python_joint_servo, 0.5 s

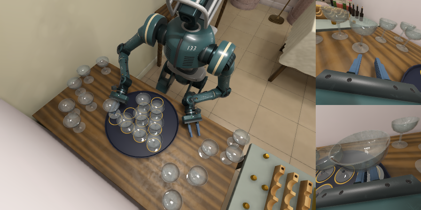R joints 12 46 -39 116 -10 -41 -122, 526 -203 67, 91 18 -36, 19 -98 0, 9. L joints -19 17 -26 128 -59 -83 -107, 363 294 45, 67 65 -36, 70 -71 0, 37. Torso joints 373. Base. Camera 780 261 937, -45 -26 -86, -55 84 3
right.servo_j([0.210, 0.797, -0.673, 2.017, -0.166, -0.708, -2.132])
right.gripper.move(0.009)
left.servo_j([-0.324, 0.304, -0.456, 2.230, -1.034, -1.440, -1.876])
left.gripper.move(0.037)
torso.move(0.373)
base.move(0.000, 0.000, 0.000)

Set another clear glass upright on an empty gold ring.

right.servo_j([0.212, 0.792, -0.677, 2.008, -0.170, -0.702, -2.133])
right.gripper.move(0.006)
left.servo_j([-0.264, 0.262, -0.364, 2.149, -1.025, -1.500, -1.852])
